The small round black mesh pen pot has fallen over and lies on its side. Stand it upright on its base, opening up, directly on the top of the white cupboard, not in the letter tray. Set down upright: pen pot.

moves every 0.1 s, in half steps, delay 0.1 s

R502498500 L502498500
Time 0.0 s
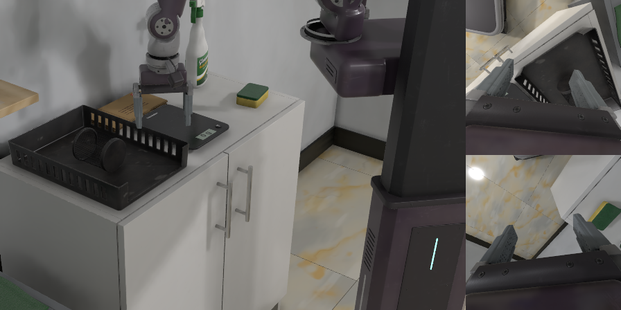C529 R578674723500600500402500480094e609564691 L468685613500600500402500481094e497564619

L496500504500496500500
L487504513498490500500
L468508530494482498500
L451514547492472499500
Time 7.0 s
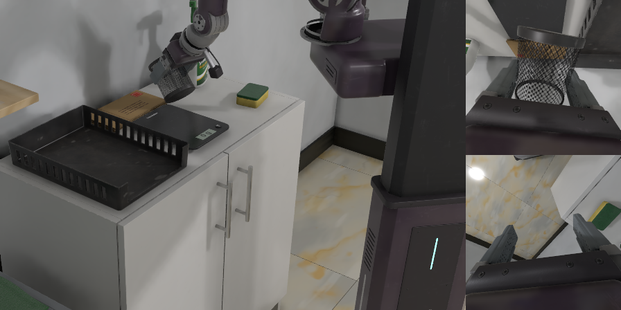C529 R578674723500600500402500480094e609564691 L467684680454576546427497432078e506572649

L574510561537502512500
L572514562535498514500
L572518560535496516500
L572524558531492518500
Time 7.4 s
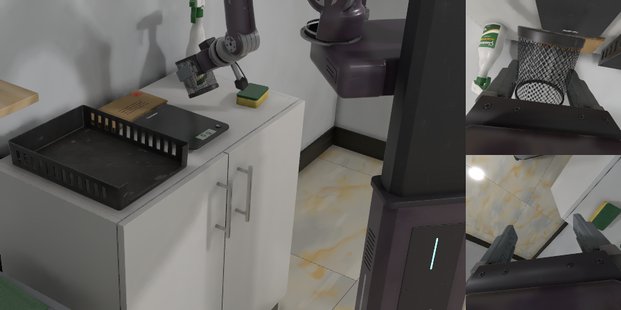C529 R578674723500600500402500480094e609564691 L482687694449558563426508433078e510584659

L570530554529488520500
L567538552524486527500
L563546548518486531500
L555552539514486531500
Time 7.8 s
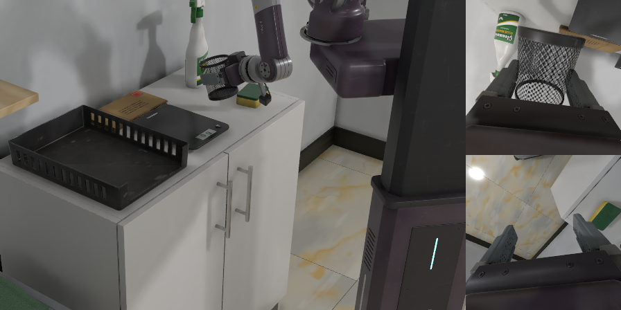C529 R578674723500600500402500480094e609564691 L496694706436535568430511429077e527606677

L544558527510488531500
L531554514506490528500
L518546505501492520500
L508534499501496510500
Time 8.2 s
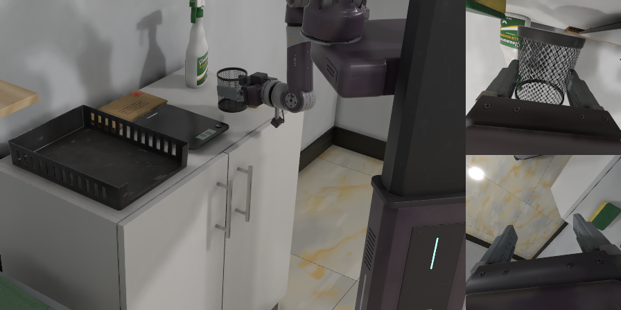C529 R578674723500600500402500480094e609564691 L505705713424514564435502424077e548629684

L504522498
L504510498500500500500
hold
L502498500
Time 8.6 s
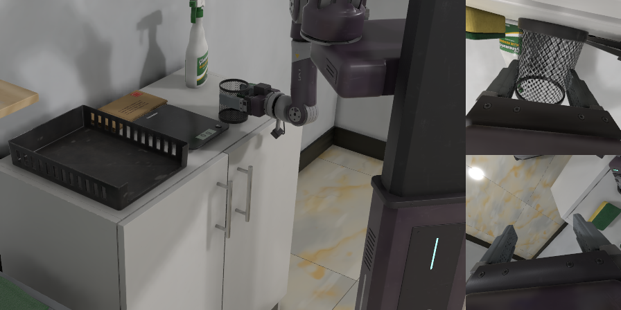C529 R578674723500600500402500480094e609564691 L506711713423510563437499422077e551637683

hold
hold
L502504498
L502508498
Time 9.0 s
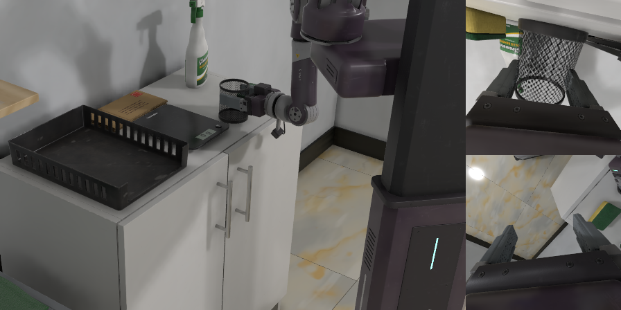C529 R578674723500600500402500480094e609564691 L506710713423510563437499422077e551636683

L502510498
L502510498498500500500
L502510498
L502510498
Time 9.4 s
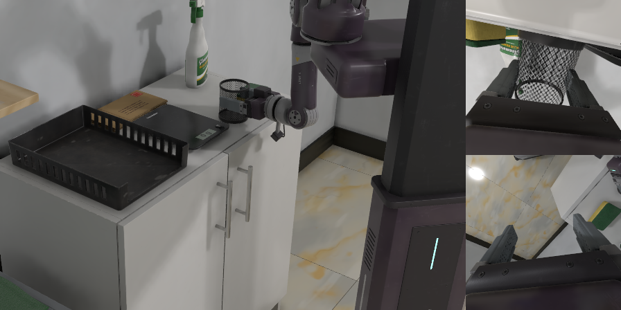C529 R578674723500600500402500480094e609564691 L506713713423510562437499422077e551639683

L502508498
L502508498
L502498498
hold
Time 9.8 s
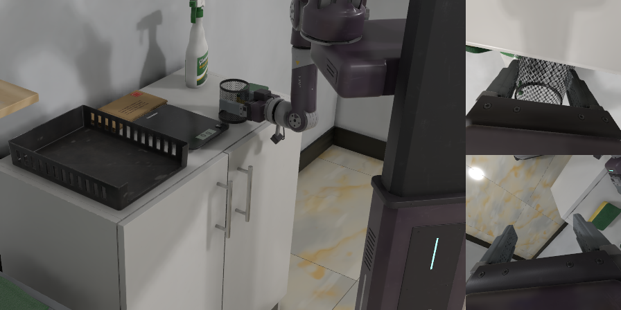C529 R578674723500600500402500480094e609564691 L506714713422509562437499422077e551641682

hold
hold
hold
L502498498500500500500
L502498498500500500517
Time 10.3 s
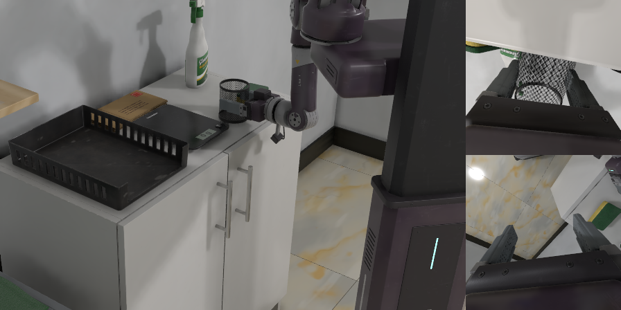C529 R578674723500600500402500480094e609564691 L506714713423510562437499422077e551640682

hold
hold
hold
L500496498
L502488498
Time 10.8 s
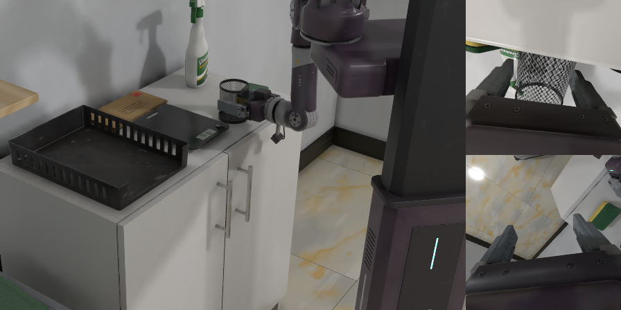C529 R578674723500600500402500480094e609564691 L506714713423510562437499422094e551640682

L504476496
L508458496
L510442493
L511428491
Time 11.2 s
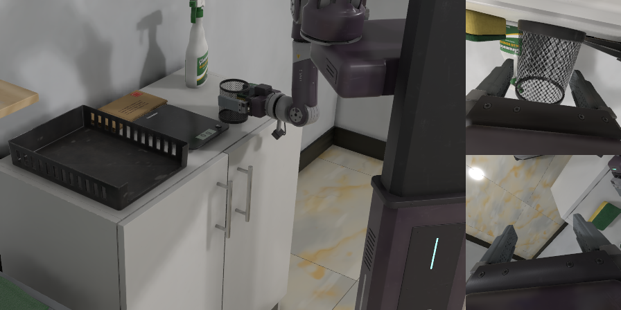C529 R578674723500600500402500480094e609564691 L506709713423511563437499422094e552635683

L511422489
L511422491
L509428491
L506446494
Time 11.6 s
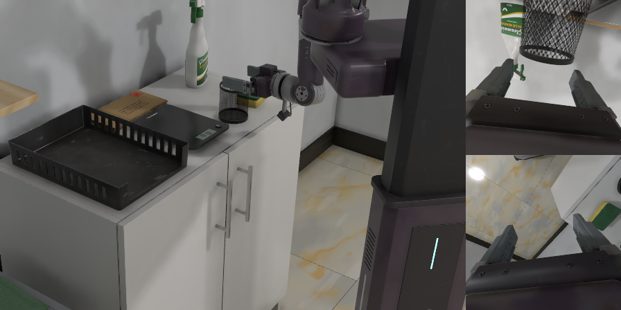C529 R578674723500600500402500480094e609564691 L509692711423511563437499423094e555617685

L504466496
L502484498
hold
hold
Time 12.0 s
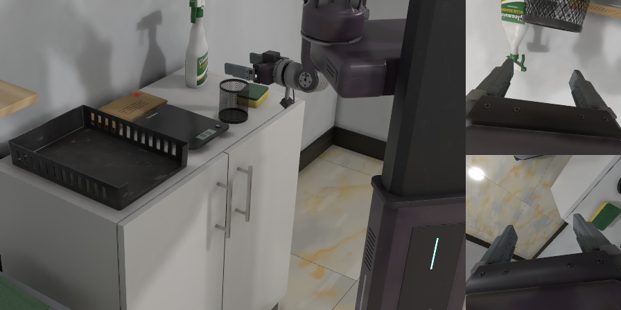C529 R578674723500600500402500480094e609564691 L510687710423511563437499422094e555613685

hold
hold
hold
hold
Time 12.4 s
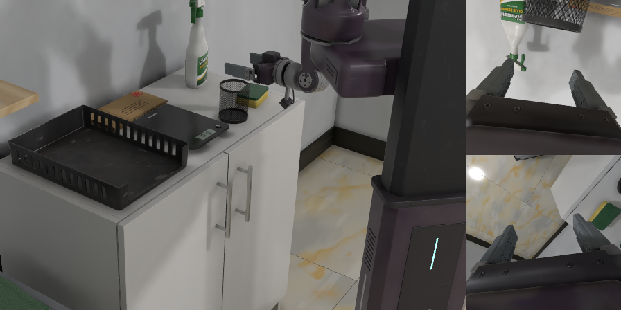C529 R578674723500600500402500480094e609564691 L510687710423510562437499422094e555613685

hold
hold
hold
hold
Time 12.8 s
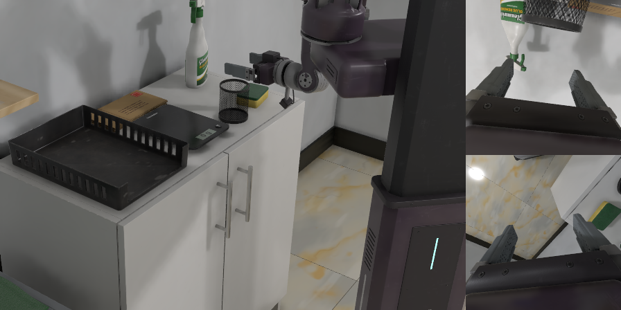C529 R578674723500600500402500480094e609564691 L510687710423510562437499422094e555613685

done
